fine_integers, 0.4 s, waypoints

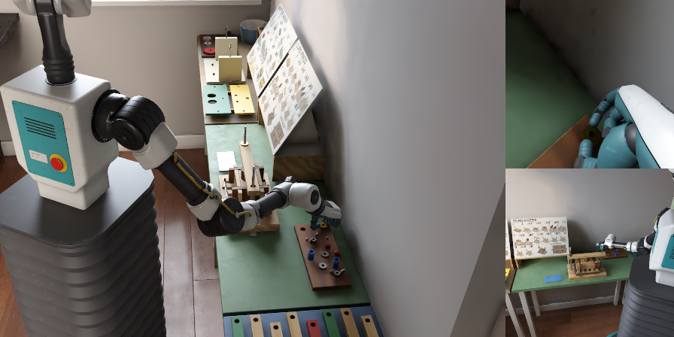R 468 -541 18, 8 3 -100, 81 -58 4, 10, tips 18 29 107, 18 64 108, 6 44 64, -10 41 57, -22 41 52. Base. Camera -898 -841 1195, 76 31 -57, 40 -92 3
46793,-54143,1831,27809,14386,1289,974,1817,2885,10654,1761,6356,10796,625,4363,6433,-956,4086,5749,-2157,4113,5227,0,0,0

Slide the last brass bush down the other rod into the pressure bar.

46269,-52594,6384,27761,14499,1290,0,1718,3386,10355,1867,5633,10472,625,4463,6297,-1055,4193,5634,-2135,4147,5176,3,1,1
